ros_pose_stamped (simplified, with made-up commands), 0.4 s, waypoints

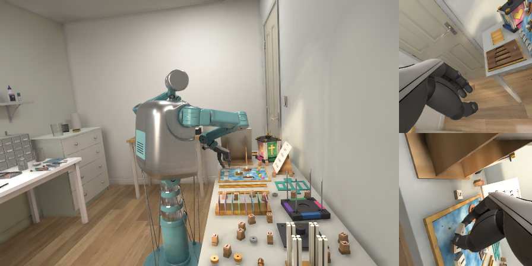R 357 -98 41, -12 -41 -91, 96 -27 0, 10, tips 15 28 125, 16 63 126, 6 44 69. L 360 399 334, 0 0 -100, -99 17 0, 20, tips 15 -29 124, 21 -64 125, 4 -64 125. Base. Camera -480 -1269 507, 48 86 -17, 86 -50 -8
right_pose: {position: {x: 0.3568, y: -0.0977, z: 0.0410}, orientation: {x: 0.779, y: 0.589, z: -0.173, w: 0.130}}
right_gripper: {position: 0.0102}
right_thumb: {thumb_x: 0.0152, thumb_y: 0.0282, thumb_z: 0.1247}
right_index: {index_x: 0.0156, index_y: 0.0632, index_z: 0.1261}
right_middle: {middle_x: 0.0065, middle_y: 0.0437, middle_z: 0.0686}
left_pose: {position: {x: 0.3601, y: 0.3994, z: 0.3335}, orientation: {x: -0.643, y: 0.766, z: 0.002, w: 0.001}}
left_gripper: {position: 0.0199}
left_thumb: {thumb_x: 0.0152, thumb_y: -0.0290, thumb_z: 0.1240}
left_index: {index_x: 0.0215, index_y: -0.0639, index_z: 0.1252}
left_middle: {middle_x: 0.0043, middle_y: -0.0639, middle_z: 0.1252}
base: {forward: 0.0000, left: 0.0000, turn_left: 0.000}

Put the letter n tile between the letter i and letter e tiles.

right_pose: {position: {x: 0.3596, y: -0.1004, z: 0.0407}, orientation: {x: 0.772, y: 0.610, z: -0.140, w: 0.111}}
right_gripper: {position: 0.0000}
right_thumb: {thumb_x: 0.0154, thumb_y: 0.0337, thumb_z: 0.1236}
right_index: {index_x: 0.0163, index_y: 0.0575, index_z: 0.1248}
right_middle: {middle_x: 0.0064, middle_y: 0.0436, middle_z: 0.0684}
left_gripper: {position: 0.0200}
left_thumb: {thumb_x: 0.0151, thumb_y: -0.0289, thumb_z: 0.1240}
left_index: {index_x: 0.0215, index_y: -0.0643, index_z: 0.1252}
left_middle: {middle_x: 0.0043, middle_y: -0.0645, middle_z: 0.1253}
base: {forward: 0.0000, left: -0.0002, turn_left: 0.000}
